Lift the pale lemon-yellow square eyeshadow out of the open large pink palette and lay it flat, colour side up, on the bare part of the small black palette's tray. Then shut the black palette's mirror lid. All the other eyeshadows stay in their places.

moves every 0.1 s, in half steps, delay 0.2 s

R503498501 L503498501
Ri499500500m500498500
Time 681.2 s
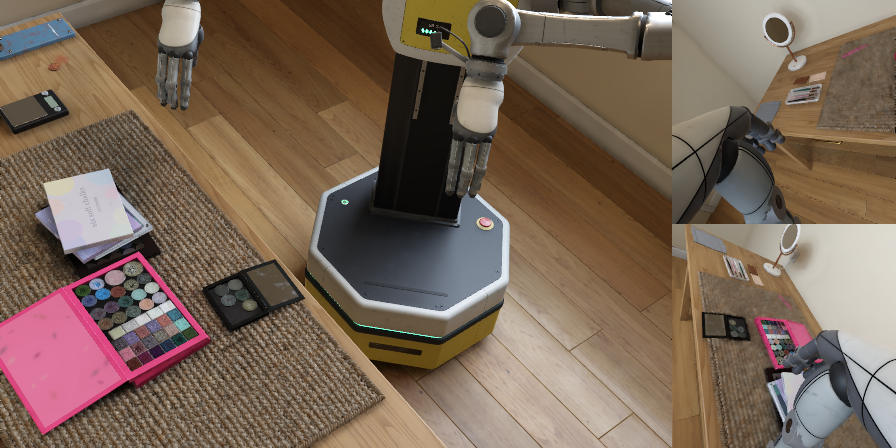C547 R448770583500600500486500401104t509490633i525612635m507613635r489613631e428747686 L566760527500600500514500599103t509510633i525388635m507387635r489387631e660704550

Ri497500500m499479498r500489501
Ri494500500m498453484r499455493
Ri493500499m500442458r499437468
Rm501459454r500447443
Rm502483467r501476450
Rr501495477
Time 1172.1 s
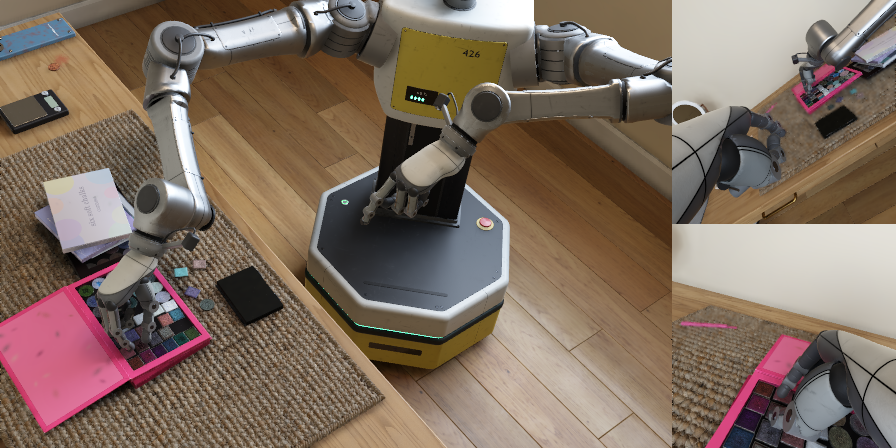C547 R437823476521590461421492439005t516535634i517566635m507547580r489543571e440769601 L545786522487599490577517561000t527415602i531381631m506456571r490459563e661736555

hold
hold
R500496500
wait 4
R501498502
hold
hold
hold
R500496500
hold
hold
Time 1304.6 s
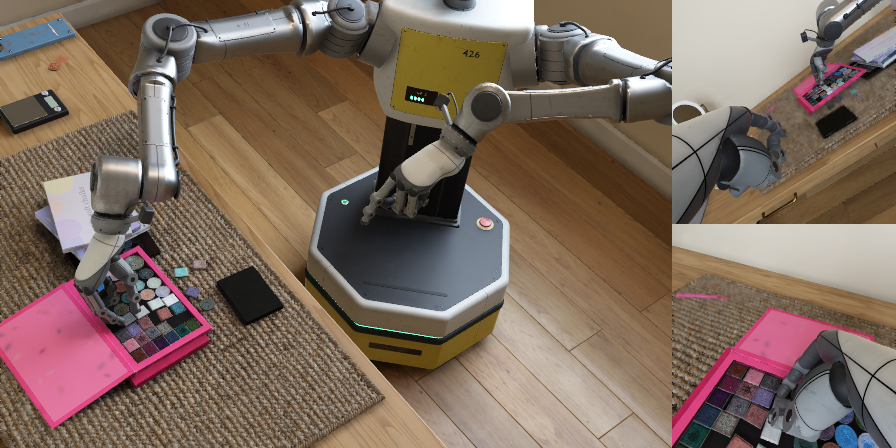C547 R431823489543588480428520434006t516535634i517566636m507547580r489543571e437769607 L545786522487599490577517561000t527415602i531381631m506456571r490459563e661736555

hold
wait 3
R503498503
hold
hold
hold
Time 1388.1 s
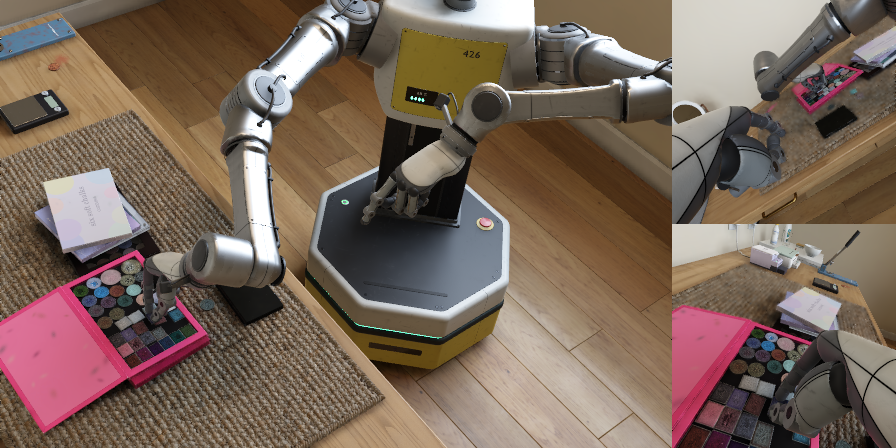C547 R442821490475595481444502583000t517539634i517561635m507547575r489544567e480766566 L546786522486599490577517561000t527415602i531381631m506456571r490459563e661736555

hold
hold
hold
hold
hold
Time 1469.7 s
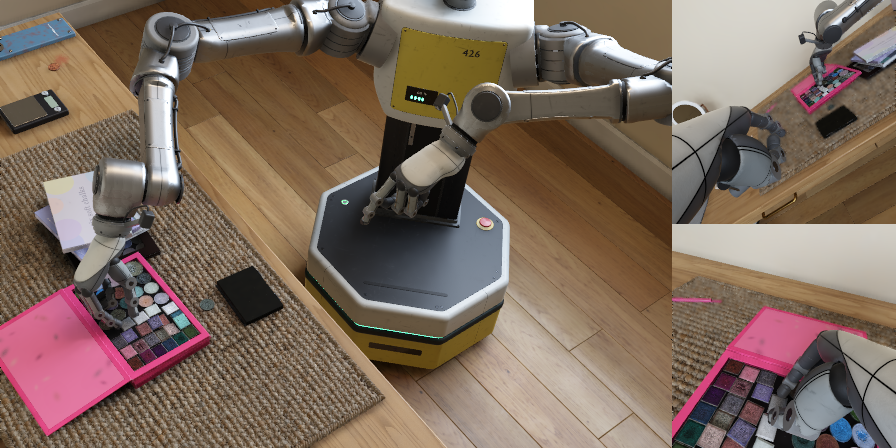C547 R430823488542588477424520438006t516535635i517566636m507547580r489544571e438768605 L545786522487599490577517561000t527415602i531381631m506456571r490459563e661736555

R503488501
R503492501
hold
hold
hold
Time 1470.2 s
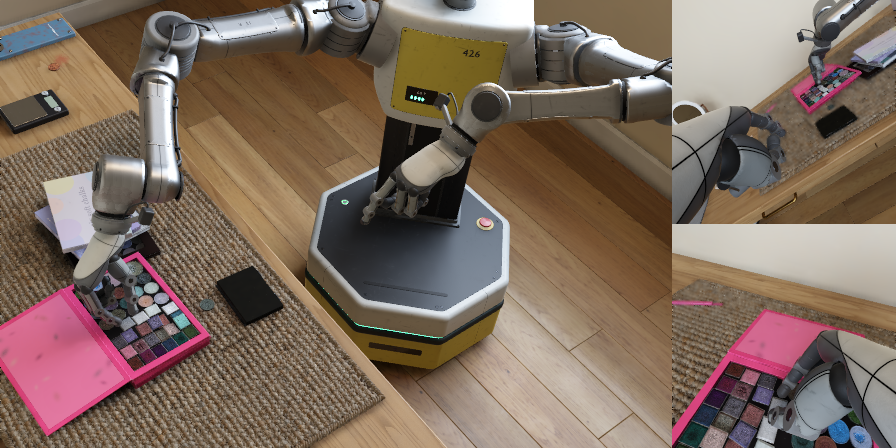C547 R430821487542588477424520438006t516535635i517566636m507547580r489544571e438767605 L545786522487599490577517561000t527415602i531381631m506456571r490459563e661736555

R503496503500508500500
R504496505500520500500
R507494506500528500500e504488498
R507494506500534500500
R507494506501538502500
R509496505501538502500
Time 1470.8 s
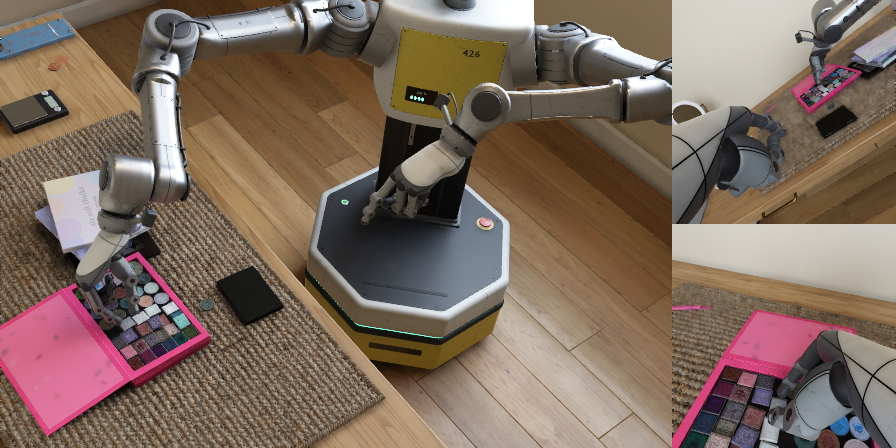C547 R430820488538588471416520450006t516535635i517566636m507547580r489544571e438765606 L545786522487599490577517561000t527415602i531381631m506456571r490459563e661736555

R508496503500536500500
R508494503500538500500
R509496505500538500500
R510496504500538500500
R508496503500536500500
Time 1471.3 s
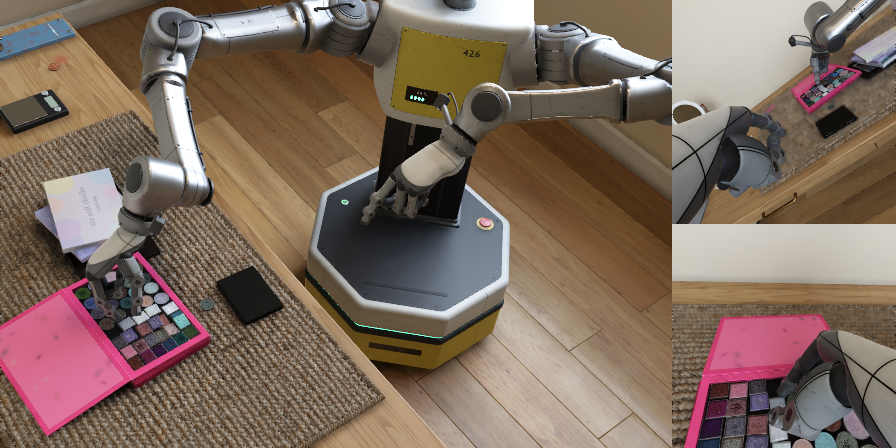C547 R431820488525588460403520483006t516535635i517566636m507547580r489544571e440764603 L545786522487599490577517561000t527415602i531381631m506456571r490459563e661736555

R508496503502536499500
R508496503503538501500e526498463
R508496503501538502500
R510498503501538502500
R508498503500538500500
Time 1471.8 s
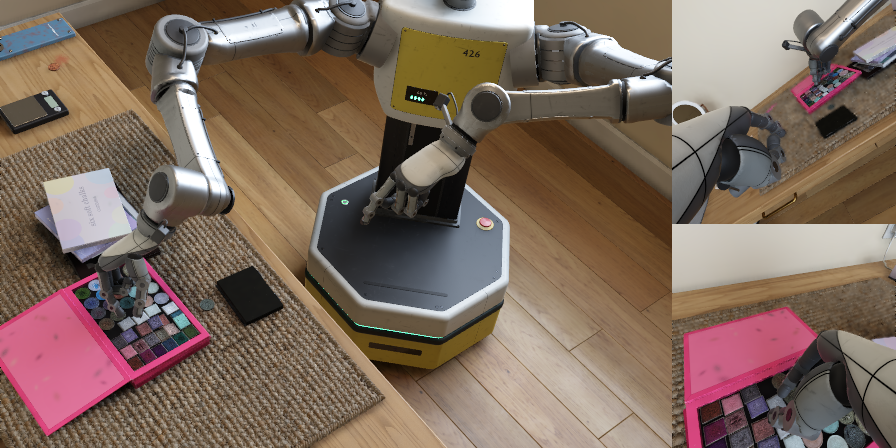C547 R432819489510588454403520517006t516535635i517566636m507547580r489544571e444764597 L545786522487599490577517561000t527415602i531381631m506456571r490459563e661736555

R508498503500538500500
R508498503500538500500
R508498503501538502500e536506457
R505500502503538501500
R505500502502536499500
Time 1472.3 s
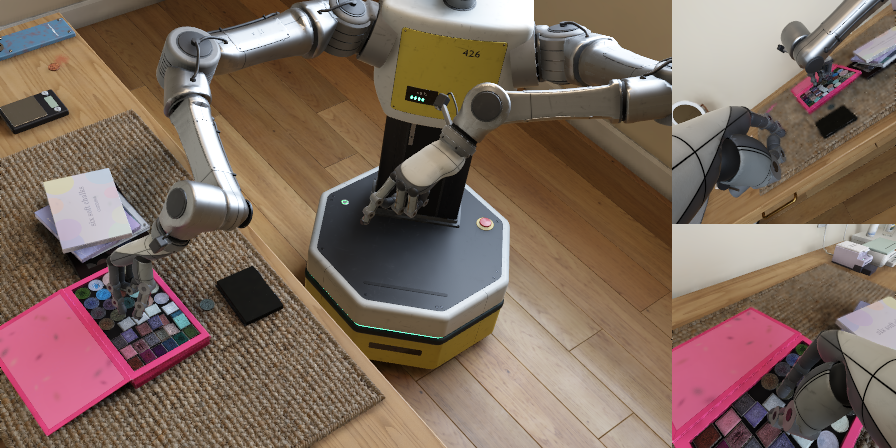C547 R433820489493588453415520549006t516535635i517566636m507547580r489544571e451765588 L545786522487599489577517561000t527415602i531381631m506456571r490459563e661736555

R507500501500536500500
R505498502501532502500
R505500502501526502500
R503504503500518500500
R503508503500512500500
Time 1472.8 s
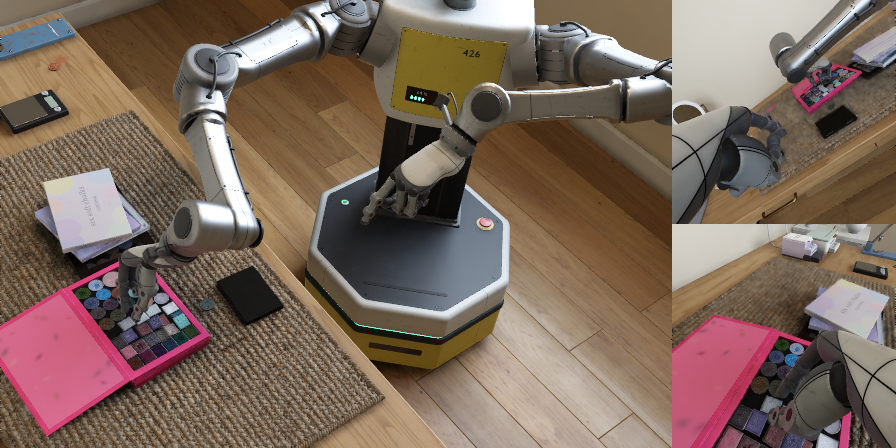C547 R433820490479588458435520574006t516535635i517566636m507547580r489544571e459767580 L546786522487599490577517561000t527415602i531381631m506456571r490459563e661736555

hold
R503502503500502500500
hold
hold
R501496497
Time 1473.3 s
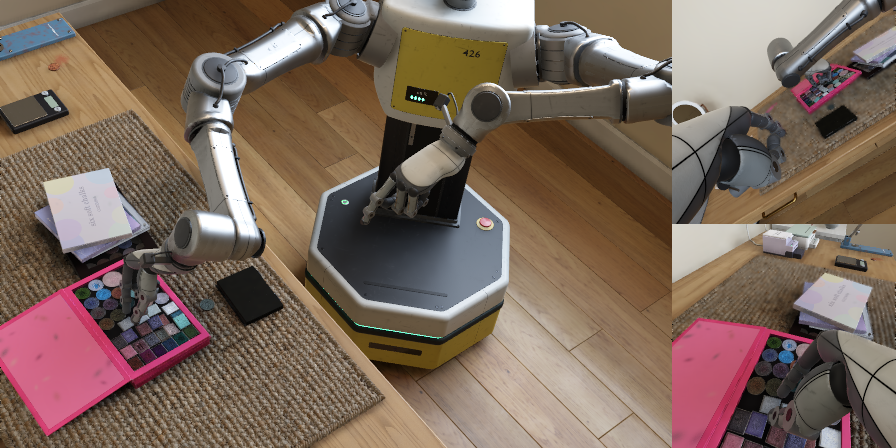C547 R433822490476588460441520579006t516535635i517566636m507547580r489544571e461769578 L546786522487599490577517561000t527415602i531381631m506456571r490459563e661736555

R500496496
R501498497
R503500501
R502502504
hold
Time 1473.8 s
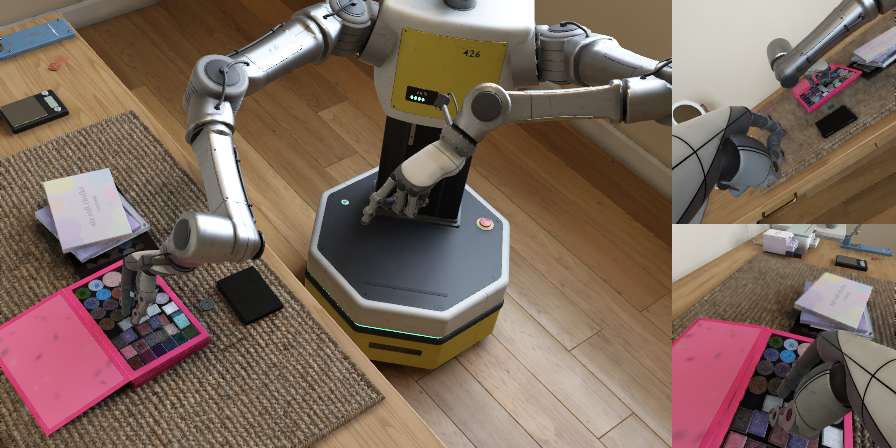C547 R433822489476588460441520579006t516535635i517566636m507547580r489544571e462769577 L546786522487599490577517561000t527415602i531381631m506456571r490459563e661736555

R503500501
R503498501
hold
hold
hold
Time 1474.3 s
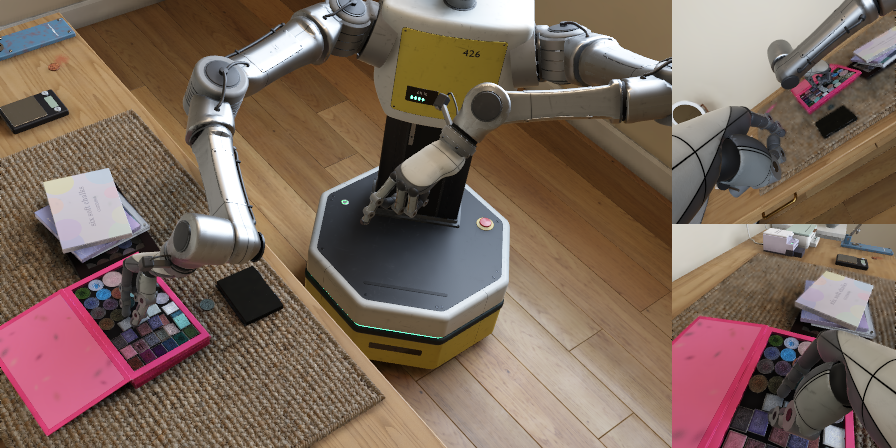C547 R433823489476588460441520578006t516535635i517566636m507547580r489544571e462769577 L546786522487599490577517561000t527415602i531381631m506456571r490459563e661736555

hold
hold
hold
R503500503
hold
R501498502
Re510496494
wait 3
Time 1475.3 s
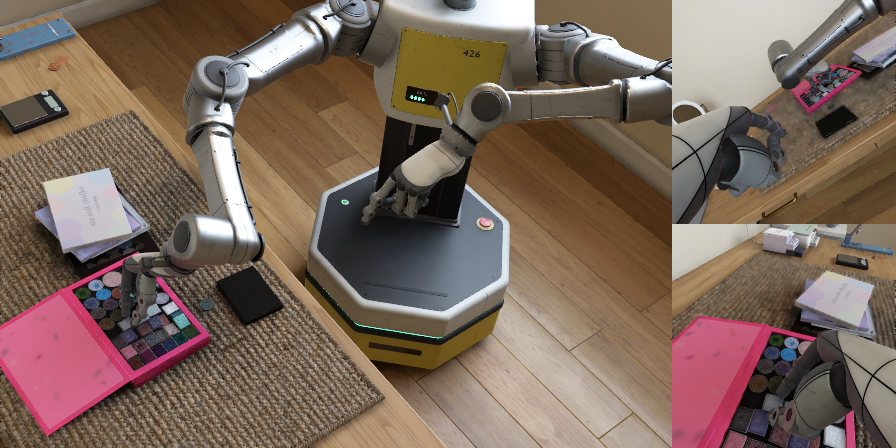C547 R433823489476588460441520578006t516535635i517566636m507547580r489544571e462768577 L546786522487599490577517561000t527415602i531381631m506456571r490459563e661736555

hold
R503498501
hold
R503496501
R503496501
hold
R503498501
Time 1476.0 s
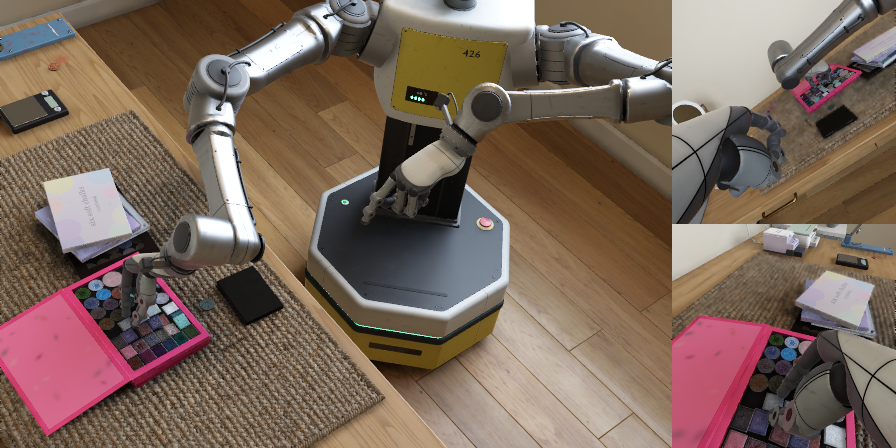C547 R433823488476588460441520578006t516535635i517566636m507547580r489544571e463769577 L546786522487599490577517561000t527415602i531381631m506456571r490459563e661736555

hold
hold
R503496501
hold
hold
R503498501
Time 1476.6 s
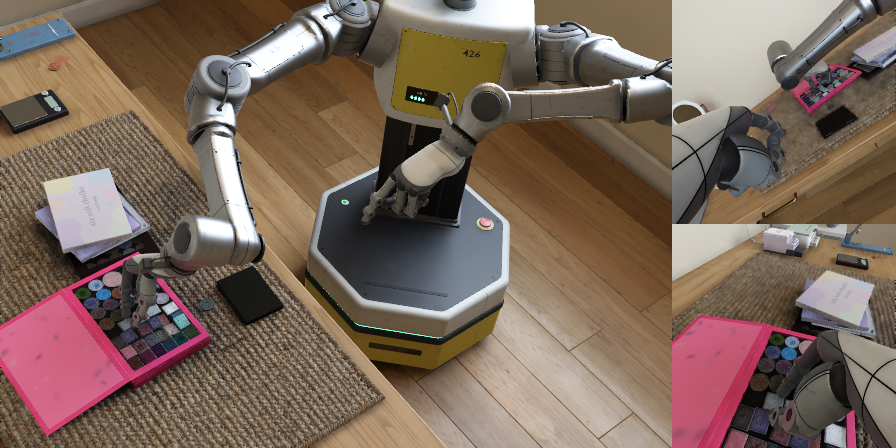C547 R433823488476588460441520578006t516535635i517566636m507547580r489544571e463769576 L546786522487599490577517561000t527415602i531381631m506456571r490459563e661736555

hold
hold
hold
R501496502
hold
